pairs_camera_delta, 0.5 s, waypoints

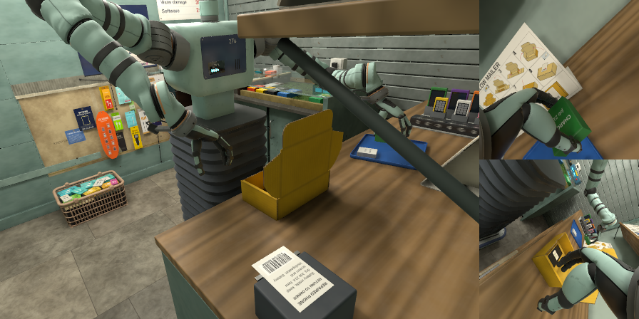R -63 16 694, 25 95 17, 77 -30 56, 61, tips 13 2 105, 18 76 105, 3 76 105. L 473 -78 892, 7 90 42, -78 -22 59, 66, tips 13 -1 105, 18 -79 106, 3 -79 106. Base. Camera 1311, -6 -90 -43

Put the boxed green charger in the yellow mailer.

R: position x=+0 y=+0 z=+0 rotation rx=+0.0 ry=+0.0 rz=-0.1 grip=+1 thumb thumb_x=+0 thumb_y=+0 thumb_z=+0 index index_x=+0 index_y=+0 index_z=+0 middle middle_x=+0 middle_y=+0 middle_z=+0 | L: position x=-190 y=+16 z=-32 rotation rx=+0.7 ry=+7.5 rz=+3.9 grip=-14 thumb thumb_x=+0 thumb_y=-17 thumb_z=+1 index index_x=+0 index_y=+10 index_z=+1 middle middle_x=+0 middle_y=+4 middle_z=+0 | base forward=+0 left=+0 turn_left=+0.0
